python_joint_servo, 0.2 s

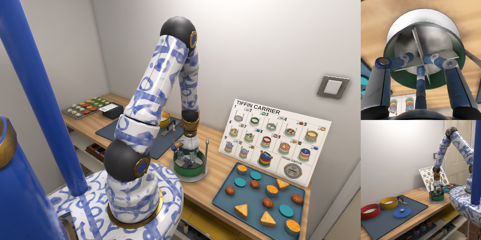R joints -14 33 9 128 -16 19 -24, 388 130 57, 1 0 -100, 49 87 0, 20, tips 0 -25 147, 13 7 146, -13 7 147. Torso joints 580. Base. Camera -55 -352 648, 54 68 -50, 78 -63 0
arm.servo_j([-0.242, 0.582, 0.157, 2.240, -0.282, 0.334, -0.419])
arm.gripper.move(0.020)
arm.move_thumb(0.000, -0.025, 0.147)
arm.move_index(0.013, 0.007, 0.146)
arm.move_middle(-0.013, 0.007, 0.147)
torso.move(0.580)
base.move(0.000, 0.000, 0.000)

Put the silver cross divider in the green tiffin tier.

arm.gripper.move(0.025)
arm.move_thumb(0.000, -0.024, 0.146)
arm.move_index(0.017, 0.009, 0.145)
arm.move_middle(-0.017, 0.009, 0.146)
